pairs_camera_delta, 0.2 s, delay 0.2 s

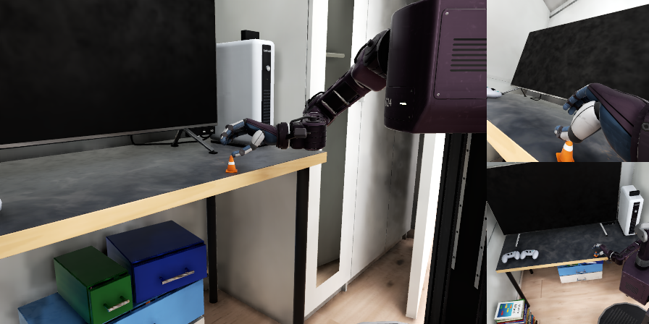R -31 -37 834, -79 59 -15, -61 -76 22, 30, tips 13 18 104, 18 61 106, 3 61 105, -10 61 102, -23 63 92. Camera 933, 0 -98 -21

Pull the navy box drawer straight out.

position x=+50 y=+50 z=-45 rotation rx=+11.4 ry=+0.6 rz=+4.2 grip=-1 thumb thumb_x=+0 thumb_y=+0 thumb_z=+0 index index_x=+0 index_y=+0 index_z=+0 middle middle_x=+0 middle_y=+0 middle_z=+0 ring ring_x=+0 ring_y=+0 ring_z=+0 little little_x=+0 little_y=+0 little_z=+0
